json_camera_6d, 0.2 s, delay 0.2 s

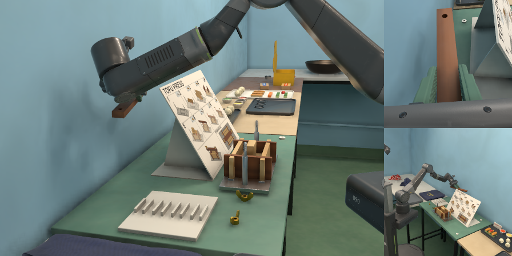R -163 -86 1062, 6 29 96, 99 8 -8, 29. Base. Camera 438, -3 -96 -26
{"arm": {"position": [-0.163, -0.086, 1.062], "rotation": [0.101, -0.954, 0.282, 0.993, 0.081, -0.084], "gripper": 0.029}, "base": [0.000, 0.000, 0.000]}

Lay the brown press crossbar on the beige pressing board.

{"arm": {"position": [-0.102, -0.148, 1.037], "rotation": [0.109, -0.959, 0.261, 0.991, 0.085, -0.099], "gripper": 0.001}, "base": [0.000, 0.000, 0.000]}
